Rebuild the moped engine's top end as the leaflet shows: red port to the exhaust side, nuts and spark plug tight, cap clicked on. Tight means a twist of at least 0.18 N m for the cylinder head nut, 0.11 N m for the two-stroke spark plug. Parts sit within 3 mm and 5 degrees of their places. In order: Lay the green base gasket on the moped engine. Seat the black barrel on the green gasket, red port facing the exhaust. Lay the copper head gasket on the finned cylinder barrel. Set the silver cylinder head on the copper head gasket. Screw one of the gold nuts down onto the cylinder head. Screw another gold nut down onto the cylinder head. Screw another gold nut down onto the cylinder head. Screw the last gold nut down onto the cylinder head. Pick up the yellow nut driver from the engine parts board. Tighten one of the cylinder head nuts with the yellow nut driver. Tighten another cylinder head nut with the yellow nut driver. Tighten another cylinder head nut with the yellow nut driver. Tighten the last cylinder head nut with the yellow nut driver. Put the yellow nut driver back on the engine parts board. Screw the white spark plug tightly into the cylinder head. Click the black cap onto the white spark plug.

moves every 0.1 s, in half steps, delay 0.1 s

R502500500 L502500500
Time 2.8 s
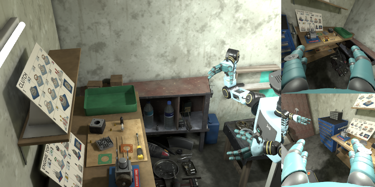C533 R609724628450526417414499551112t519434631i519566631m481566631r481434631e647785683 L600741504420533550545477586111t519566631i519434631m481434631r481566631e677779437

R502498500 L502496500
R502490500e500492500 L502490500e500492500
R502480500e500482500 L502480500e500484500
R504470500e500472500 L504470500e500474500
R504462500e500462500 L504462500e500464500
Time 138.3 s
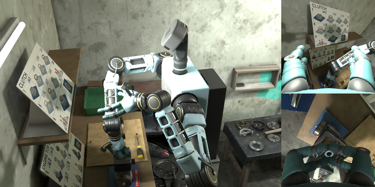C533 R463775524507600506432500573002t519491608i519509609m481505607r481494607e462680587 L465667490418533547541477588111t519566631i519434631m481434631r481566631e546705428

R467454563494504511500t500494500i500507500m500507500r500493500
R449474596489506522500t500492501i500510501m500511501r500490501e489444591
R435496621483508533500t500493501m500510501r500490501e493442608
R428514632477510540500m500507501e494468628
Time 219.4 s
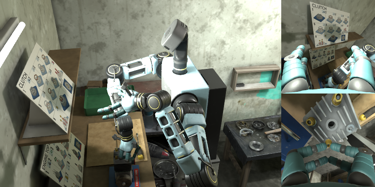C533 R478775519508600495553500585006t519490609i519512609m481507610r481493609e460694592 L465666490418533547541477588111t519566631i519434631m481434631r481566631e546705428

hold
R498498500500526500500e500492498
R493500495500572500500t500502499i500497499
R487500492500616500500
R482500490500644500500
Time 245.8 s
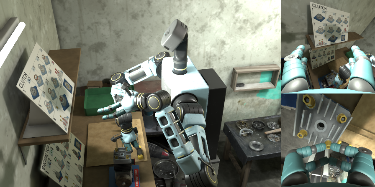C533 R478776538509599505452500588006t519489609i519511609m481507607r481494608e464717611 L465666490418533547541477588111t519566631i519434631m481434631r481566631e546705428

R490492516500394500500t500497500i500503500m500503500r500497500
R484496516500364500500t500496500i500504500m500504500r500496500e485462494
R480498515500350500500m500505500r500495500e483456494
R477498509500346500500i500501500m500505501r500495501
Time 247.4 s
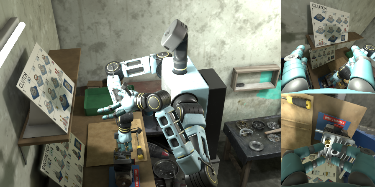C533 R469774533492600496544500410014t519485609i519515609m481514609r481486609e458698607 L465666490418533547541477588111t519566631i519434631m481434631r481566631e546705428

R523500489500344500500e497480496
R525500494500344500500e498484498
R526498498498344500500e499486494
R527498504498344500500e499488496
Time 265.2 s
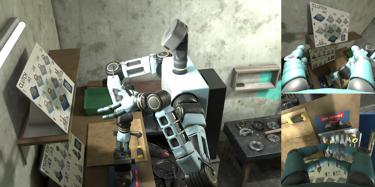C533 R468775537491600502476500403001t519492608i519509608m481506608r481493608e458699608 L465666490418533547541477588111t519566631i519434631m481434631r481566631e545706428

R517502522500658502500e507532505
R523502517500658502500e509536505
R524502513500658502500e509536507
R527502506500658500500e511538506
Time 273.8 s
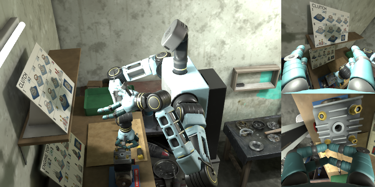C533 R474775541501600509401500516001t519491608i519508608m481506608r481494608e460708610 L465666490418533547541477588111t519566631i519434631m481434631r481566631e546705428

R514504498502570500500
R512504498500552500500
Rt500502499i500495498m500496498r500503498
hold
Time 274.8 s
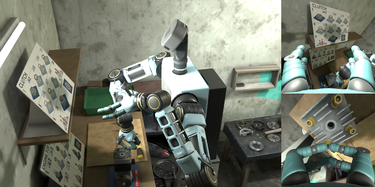C533 R475775540505600508414500551002t519491608i519509608m481506607r481494607e461712611 L465666490418533547541477588111t519566631i519434631m481434631r481566631e546705428

R495500511500430500500t500495500i500505500m500504500r500495500
R489500510500402500500m500504499
R484500504500386500500t500498500
R482498501500380500500m500505500r500497500
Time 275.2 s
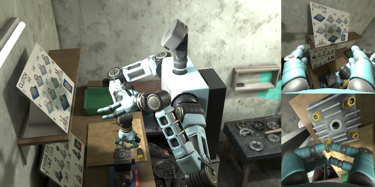C533 R475775541502600509403500522010t519487608i519512608m481509608r481490608e460709611 L465666490418533547541477588111t519566631i519434631m481434631r481566631e546705428

R481498497500378500500t500500501m500504501r500497501e493472491
R483500494500378500500i500501501e493470491
R485502492500378500500m500502501r500498501e493470491
R489504494500400500500
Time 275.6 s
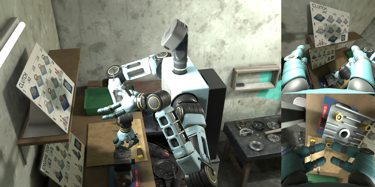C533 R471775540495600508414500449012t519486609i519514609m481513608r481487608e459704609 L465666490418533547541477588111t519566631i519434631m481434631r481566631e545705428

R493502497500436500500
hold
hold
hold
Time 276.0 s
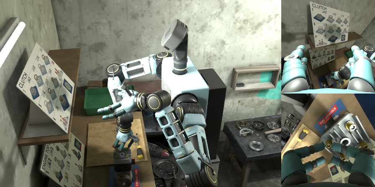C533 R469776539493600506438500422012t519486609i519514609m481514609r481486609e459702609 L465666490418533547541477588111t519566631i519434631m481434631r481566631e546705428

Rt500499500
Rt500504500i500495500m500496500r500505500
Rm500495500
Rt500505500i500497500r500505500
Rt500505500i500501499m500495500r500505500
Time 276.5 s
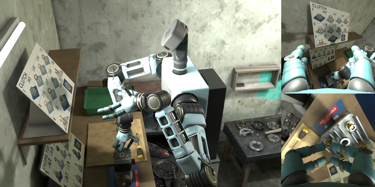C533 R469776539493600506438500421007t519489609i519512610m481511609r481489609e459702609 L465666490418533547541477588111t519566631i519434631m481434631r481566631e546705428

Rt500499500m500495500r500505500
Rm500495500r500505500
Rt500502498i500495497m500498498r500502498
Rt500508495i500487492m500491492r500509492
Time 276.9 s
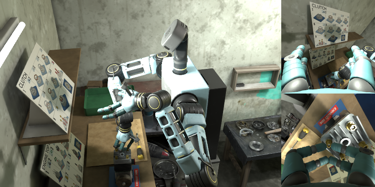C533 R469776539493600506438500421007t519490609i519513609m481507609r481494609e459702609 L465666490418533547541477588111t519566631i519434631m481434631r481566631e546705428

Rt500513491i500482485m500485485r500515485
Rt500510493i500485488m500487487r500513487
Rt500509494i500487490m500488489r500512489
Ri500486490
Rt500509493i500486489m500487489r500513489
Rt500510492i500485488r500513488
hold
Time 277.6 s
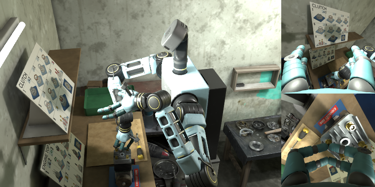C533 R469775539493600506438500421001t519493607i519510607m481505607r481495607e459702609 L465666490418533547541477588111t519566631i519434631m481434631r481566631e546705428

R503502504500508500500i500484487m500486487r500514487
R503502506500528500500
R505502507500550500500t500511491i500483486m500485486r500515486
R507502509500562502500
R507502507500558502500
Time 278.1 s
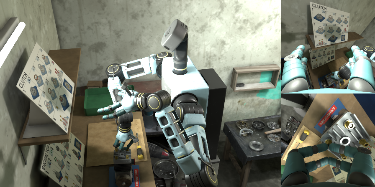C533 R470775539494600507429500429001t519493607i519510607m481505607r481495607e459703609 L465666490418533547541477588111t519566631i519434631m481434631r481566631e546705428

R505502505500540502500
hold
hold
hold
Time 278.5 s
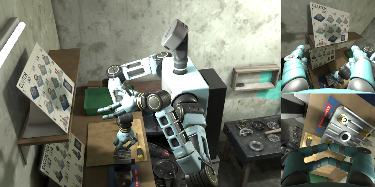C533 R471775540495600508414500449001t519493608i519510608m481505607r481495607e459705609 L465666490418533547541477588111t519566631i519434631m481434631r481566631e546705428

hold
R503502504500524500500
R507502505500548500500e502506500
R509502507500566500500
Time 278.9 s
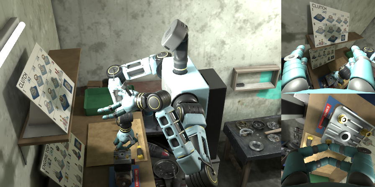C533 R471775540495600508413500451001t519493608i519510608m481505607r481495607e459705609 L465666490418533547541477588111t519566631i519434631m481434631r481566631e546705428

R511502506500574500500
R511502504500576500500
R511502505502574500500
R508502503502554500500
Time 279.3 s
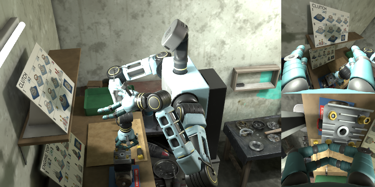C533 R473775541499600509400500491001t519492608i519510608m481505607r481495607e460708610 L466666490418532547541477588111t519566631i519434631m481434631r481566631e546705428

R505504503502532500500
R500504502500514500500t500512489
R500504502
hold
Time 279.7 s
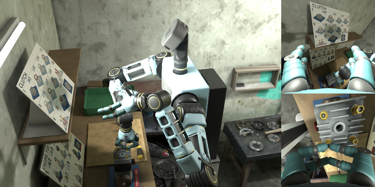C533 R474775541501600509400500509002t519492608i519510608m481505607r481495607e460709610 L465666490418533547541477588111t519566631i519434631m481434631r481566631e545705428

hold
R498486502
R498468502
R500448502e492472499
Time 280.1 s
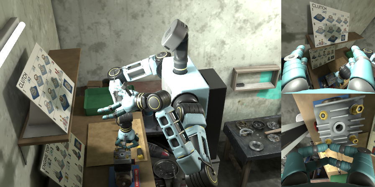C533 R474775541501600510400500510002t519492609i519510609m481505607r481495607e460709610 L465667490418533547541477588111t519566631i519434631m481434631r481566631e546705428

R500434502
R503452504t500509494i500486487m500484485r500516485
hold
hold
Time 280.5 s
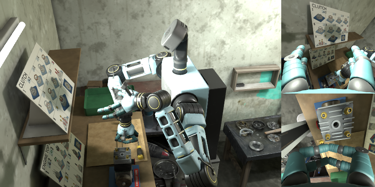C533 R474766541501600509401500510000t519496605i519506606m481505607r481495607e459704611 L465666490418532547541477588111t519566631i519434631m481434631r481566631e545705428

hold
hold
Rt500508493
Rt500505496i500490491m500488490r500512490
Rt500502498i500495495m500493494r500507494
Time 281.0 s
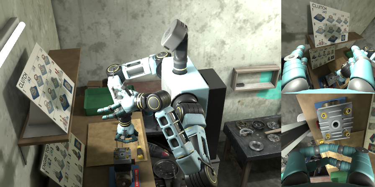C533 R473766541501600510401500510000t519496605i519506606m481505607r481495607e459704611 L465666490418533547541477588111t519566631i519434631m481434631r481566631e545705428

Rt500499502i500497499m500495498r500505498
Rt500486517i500511515m500509514r500491514
Rt500463526i500537526m500537526r500463526
Rt500445521i500556522m500557522r500442522
Rt500452508i500551511m500555510r500445510
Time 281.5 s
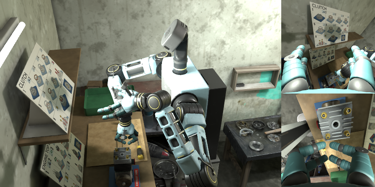C533 R473766541501600510401500510019t519481623i519516621m481515621r481486621e459704611 L465666490418533547541477588111t519566631i519434631m481434631r481566631e545705428

Ri500532500m500535499r500465499
Rt500489498i500514497m500515497r500485496
Rt500497499m500504498r500496498
Rt500501500i500501499m500499499r500500499
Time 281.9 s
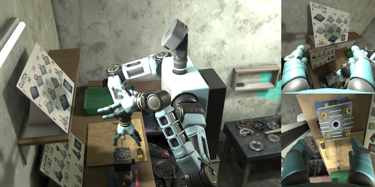C533 R473766541501600510401500510112t519433631i519566632m481568631r481433632e459704611 L465666490418533547541477588111t519566631i519434631m481434631r481566631e545705428

R500482502t500512500i500488500m500487500r500512500
R496458501498500500500t500512500m500488500r500512500
R486458514493498505500t500510500i500489500m500490500r500510500
R473486534484494514500t500510499i500490499m500490499r500510499
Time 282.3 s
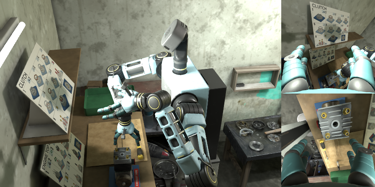C533 R473763541501600509401500510100t519443632i519558632m481558632r481441632e459703611 L465666490418533547541477588111t519566631i519434631m481434631r481566631e545705428

R476524560475492522500t500511500i500490500m500489500r500511500
R494552582468490529500t500511500i500489500m500489500r500511500
R520568598466490531500t500512500i500489500m500489500r500511500
R542574605468488529500t500512500i500489500m500489500r500511500
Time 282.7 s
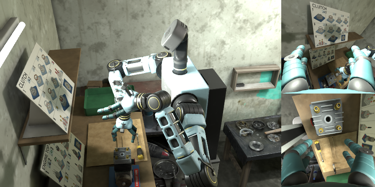C533 R469764548491600498401491507076t519455631i519547631m481547631r481453631e460703624 L465667490418532547541477588111t519566631i519434631m481434631r481566631e545705428

R556578607479486519500t500510500i500489500m500489500r500511500e568522632
R562584608491484507500t500505500i500496500m500496500r500504500e568514609
R564592604509484491500t500502500i500495500m500495500r500505500
R561602600525484476500t500503499i500496499m500496499r500504499
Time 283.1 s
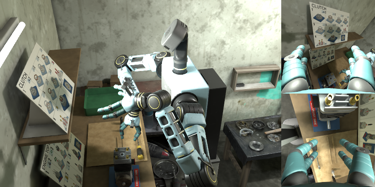C533 R477779567479596482402479501052t519467631i519535632m481536631r481464631e473707650 L466666490418532547541477588111t519566631i519434631m481434631r481566631e545706428

R553606585530486469500t500510498i500486497m500486497r500514497
R542608569528488470500t500504499i500494499m500494499r500506499
R531598546521492479500t500497501i500502501m500501501r500499501e497528482
R520586527512496486500t500494501i500506501r500495501
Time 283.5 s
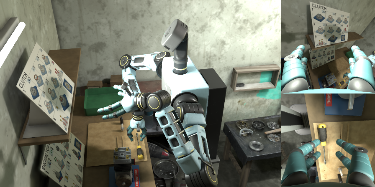C533 R485794579493600494401493492037t519474630i519526630m481527630r481473630e475710652 L465666490418533547541477588111t519566631i519434631m481434631r481566631e546705428

R510560515
R505534505i500502500m500502500
hold
R502504502500498500500
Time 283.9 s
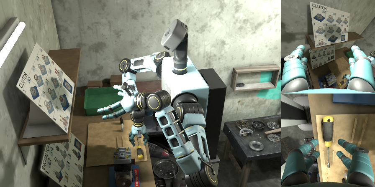C533 R487806583499600500401499490048t519468631i519532631m481531631r481468631e475714649 L465666490418533547541477588111t519566631i519434631m481434631r481566631e545705428

hold
hold
hold
hold
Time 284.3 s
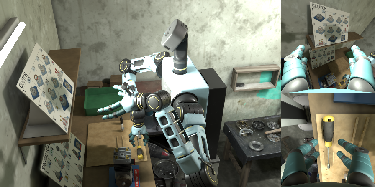C533 R487806583500600500401500489048t519468631i519532631m481532631r481468631e475714649 L465666490418533547541477588111t519566631i519434631m481434631r481566631e545705428

hold
R500498500
hold
hold
R502500500
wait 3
R500518502
R500536500
R500552500
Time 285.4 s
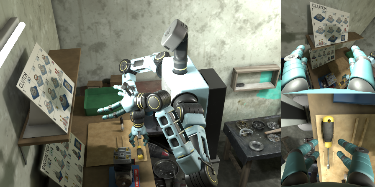C533 R487808582500600500401500489048t519468631i519532631m481532631r481468631e475715648 L465666490418533547541477588111t519566631i519434631m481434631r481566631e545705428

R502556500
R502552502
R502544502
R502528502
